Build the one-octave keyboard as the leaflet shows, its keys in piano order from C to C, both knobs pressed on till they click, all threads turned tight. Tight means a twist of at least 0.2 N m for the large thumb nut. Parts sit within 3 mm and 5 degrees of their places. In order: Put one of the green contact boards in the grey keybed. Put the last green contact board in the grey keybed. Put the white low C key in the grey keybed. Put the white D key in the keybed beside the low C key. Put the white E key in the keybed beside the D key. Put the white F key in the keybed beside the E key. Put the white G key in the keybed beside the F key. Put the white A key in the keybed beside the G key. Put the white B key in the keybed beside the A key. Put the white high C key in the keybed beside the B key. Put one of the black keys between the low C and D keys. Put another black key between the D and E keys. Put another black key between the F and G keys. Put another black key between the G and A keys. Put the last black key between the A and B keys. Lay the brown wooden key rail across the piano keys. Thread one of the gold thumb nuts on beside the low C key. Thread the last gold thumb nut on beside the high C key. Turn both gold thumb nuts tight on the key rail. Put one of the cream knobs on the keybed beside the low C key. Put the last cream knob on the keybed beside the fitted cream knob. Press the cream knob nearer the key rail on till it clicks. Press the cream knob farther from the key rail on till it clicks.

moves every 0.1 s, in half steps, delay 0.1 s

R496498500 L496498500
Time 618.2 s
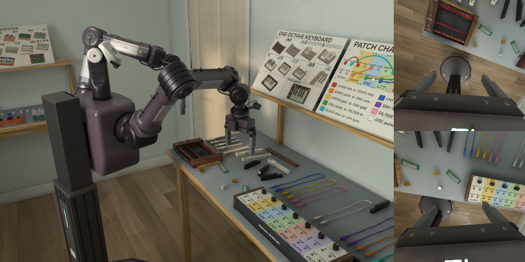C522 R534647564500600500566500425110e480565510 L468629632500600500566500425110e386549647

E510500
E536501
E569501
E597501
L498500502 E609501
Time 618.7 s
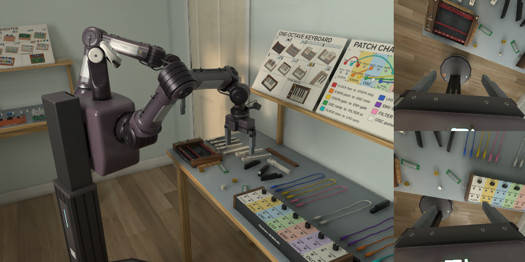C522 R534647564500600500566500425110e480565510 L468629632500600500566500425110e386549647

E601502
E573501
hold
R497498500
hold
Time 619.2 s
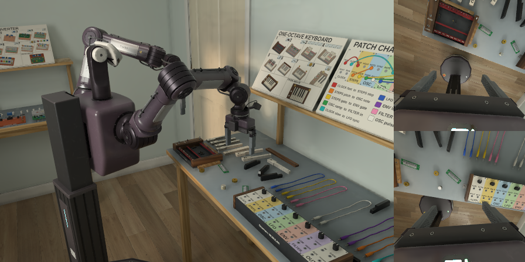C522 R534647564500600500566500425110e480565510 L468629632500600500566500425110e386549647

hold
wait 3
R497496500 L496496499
R497490500e503492503 L497490500e503492500
R497480500e503482503 L497482500e504482501
R497472500e503472503 L497472500e504472501
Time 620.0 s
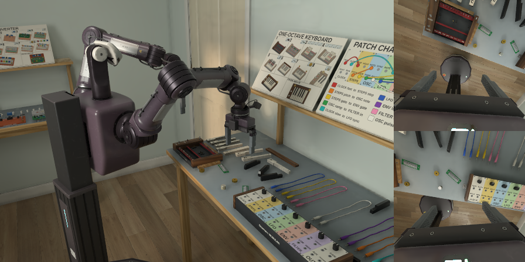C522 R534646564500600500566500425110e480564510 L468628632500600500566500425110e386548647

R497464500e503464503 L496464499e504466501
R496456499e502460504 L497456500e504460498
R496448499e499456504 L497450500e501458496
R497448500e500456506 L496450502e500458494
R497454500e503458505 L496456502e503460497
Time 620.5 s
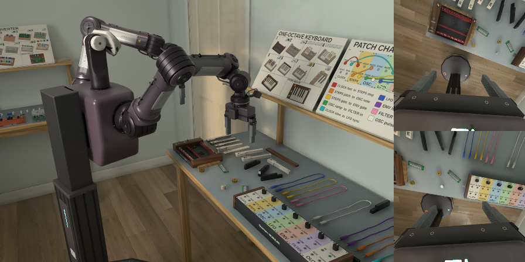C522 R534633564500600500566500425110e480552510 L468615632500600500566500425110e385536646

R497460500e505460504 L497460500e506462500
R497460500e503460503 L498460499e506462500
R497458500e503460503 L497458500e504460498
R496458499e503460503 L496460499e504460501
R494458500e503460503 L496460499e504460501
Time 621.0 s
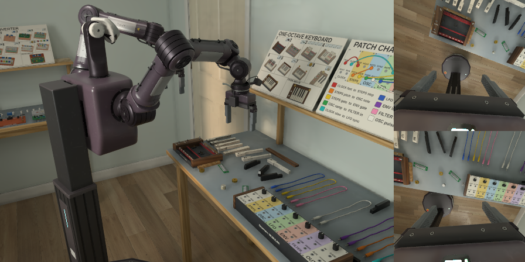C522 R534622564500600500566500425110e480540510 L468604632500600500566500425110e386524646

R496456502e502458504 L494456500e504460498
R497458500e503458505 L496458502e504460498
R497462500e505460504 L497462500e506462500
R497460500e503462503 L497460500e506462500
R497458500e503462503 L497460500e504462498
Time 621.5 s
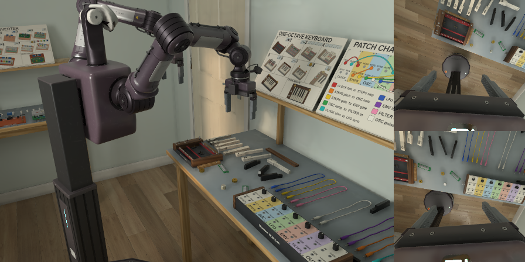C522 R534611564500600500566500425110e480529511 L468592632500600500566500425110e386513646

R496456499e503460503 L496458499e504462498
R496460499e503460503 L494460500e504462501
R497460500e505460504 L497462500e504462501
R496460502e505460504 L497462500e506462500
R496458502e503460503 L497458500e504460498
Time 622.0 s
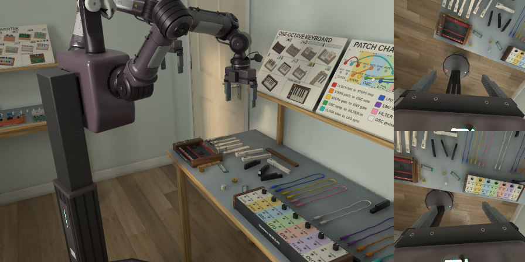C522 R534601564500600500566500425110e480520511 L468583632500600500566500424110e386504646

R497458500e503460503 L497458500e504460498
R496458499e503460503 L494460500e504460498
R496458499e503460503 L494458500e503460500
R496460499e505460504 L496458499e506460500
R497462500e505460504 L497464500e507462501
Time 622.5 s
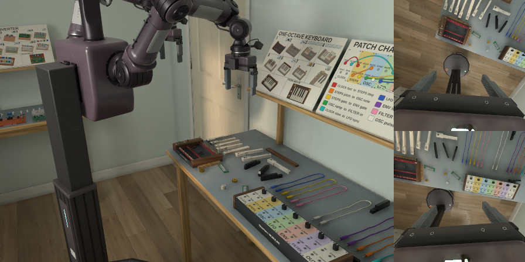C522 R534588564500600500566500425110e480507510 L468570632500600500566500425110e385491646

R497470500e507464504 L496472502e507464504
R497478500e507472501 L496478502e507472504
R496486502e506486502 L497486500e507486501
hold
hold
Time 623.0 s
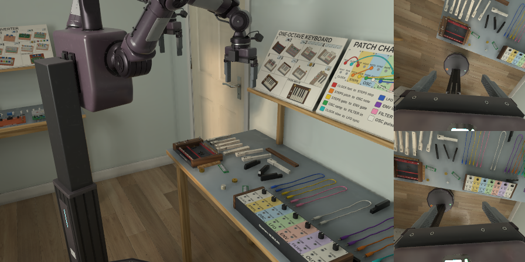C522 R534584564500600500566500425110e481501510 L468566632500600500566500425110e386485647

R496496499
hold
hold
R497498500
R499500502501498498500
R500504503503494500500
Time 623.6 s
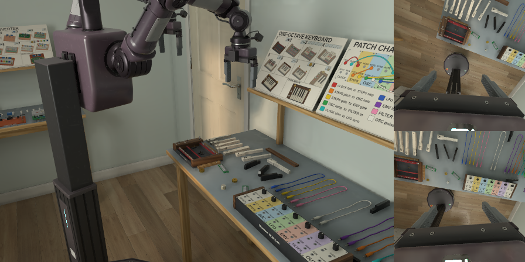C522 R534584564500600500566500425110e480501510 L468565632500600500566500425110e386485647

R502510504506492500500
R508516507507488498500
R511522509508484497500e520526486
R511528512511480496500e525536480
R513532516514476496500e524538478
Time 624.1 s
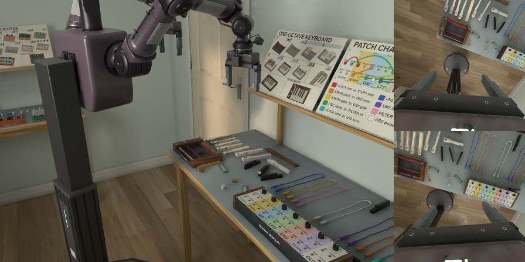C522 R537590566501600508576504435110e484507506 L468565632500600500566500425110e386485647

R516536519515474495500e525542477
R516542522517474493500e527550475
R516546527521472491500e525558474
R515550531522472490500e525564474
R514552536522470487500e525572474
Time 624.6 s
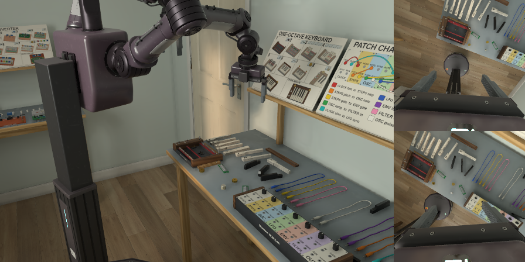C522 R542601572503597524589508455110e489518500 L468565632500600500566500425110e386485647

R513554540523470483500e524580476
R512556544524472481500e518584476
R509556548524474481500e516588482
R507556551524476478500e512596486
R504556554522478477500e508598488
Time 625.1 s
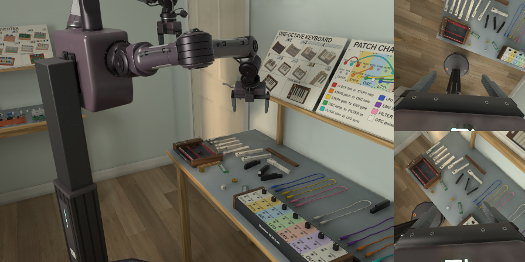C522 R546617584508588546598500482110e495541493 L468565632500600500566500425110e386485647

R501556554521482476500e500604494
R500556552518486473500e493606496
R497552553515490473500e489608506
R491554550512492476500e482608511
R488556551510494477500e477606517
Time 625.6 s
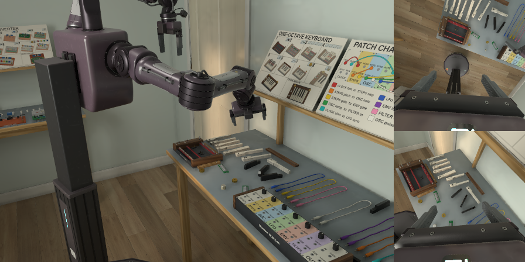C522 R547633599519576562598479495110e495569492 L468565632500600500566500425110e386485647

R484554549507498477500e472602523
R479550548504500480500e467598529
R475550547500500484500e464592535
R471548543496502486500e460586540
R465548541494502489500e456580542
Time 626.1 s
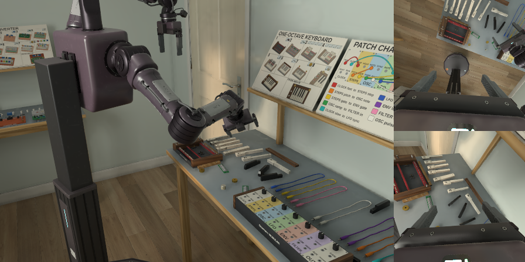C522 R542650614532569565592461496110e484601501 L468565632500600500566500425110e386485647

R459550539491502492500e457572544
R456550533488502495500e455564546
R451550526484502500500e455556546
R445548521480502501500e457550547
R443546517478502504500e460544547
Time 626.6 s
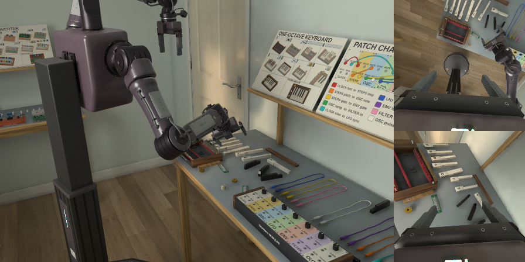C522 R531663622535574557591457499110e474615511 L468565632500600500566500425110e386485647

R441544513478500507500e461536545
R443538511479498506500e463530542
R442532509481498507500e466526539
R447526507482498508500e471522536 L496500499
R454520505483498507500e477516533
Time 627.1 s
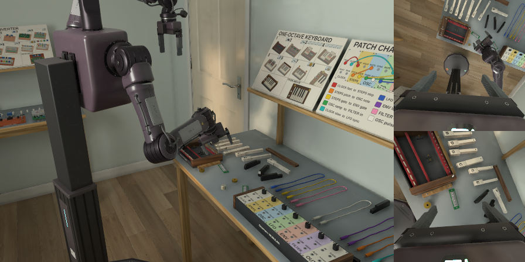C522 R516674625530586541593464508110e463625522 L468565632500600500566500425110e386485647

R462514504486498504500e481512528
R470508504489496504500
R477506502493498505500
R486502501
hold
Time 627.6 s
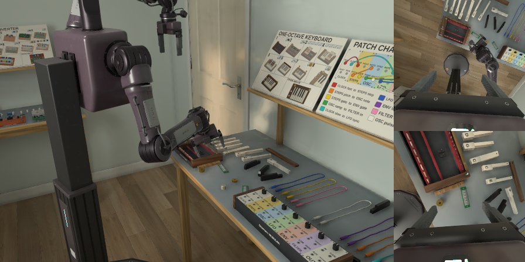C522 R508677626525591532594470513110e457628528 L468565632500600500566500425110e386485647

R498498499498498499500
hold
R497498500500500500500
hold
hold
L497502497498498499500
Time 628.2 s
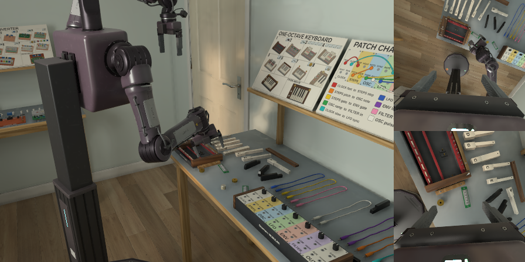C522 R507677626525591532594470514110e457628528 L468565632500600500566500425110e386485647

L500506494498496499500
L502508491496494499500
L505512488493494499500
L507514485493492499500
L509518484493488499500
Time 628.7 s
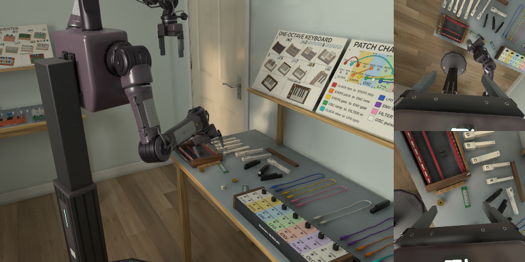C522 R507677626525591532594470514110e457628528 L470568630501600496569497428110e388486650

L510520479491486498500
L511522475489484498500
L511524472486482498500
L510524469484480500500
L513524466482478500500
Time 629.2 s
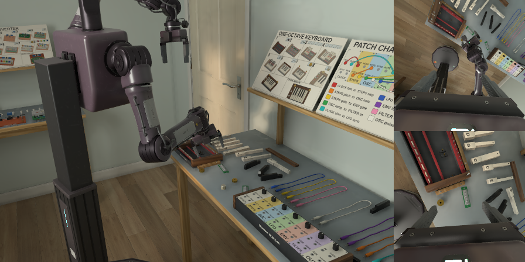C522 R507677626525591532594470514110e457628528 L474574623503599486579489440110e394490657

L514524462482474500500
L514524459479472500500
L515520458476470503500
L517518456473466503500
L519516453472462505500
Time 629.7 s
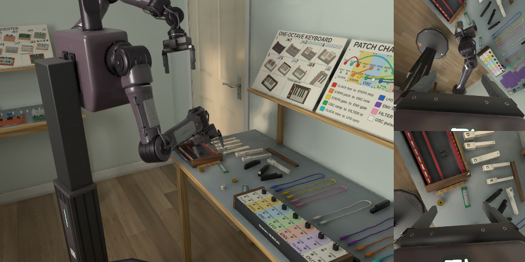C522 R507677626525591532594470514110e457628528 L479582611508593465594481470110e403502670

L521514454469460508500
L522508456467458511500
L522506459464454514500
L523502461462450517500e520580547
L524498466459450520500e517584544
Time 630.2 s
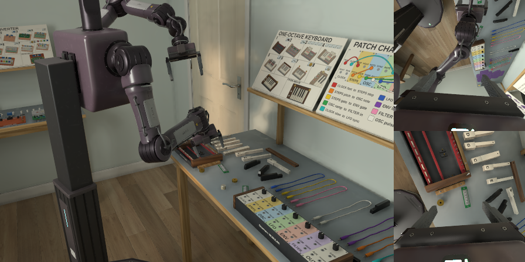C522 R507677626525591532594470514110e457628528 L487584599518580442598491518110e409520682

L529496472456448523500e513586540
L532494478455444527500e508590536
L535494488453442530500e502592531
L537494497450442534500e495596530
L538494509449442538500e493596520
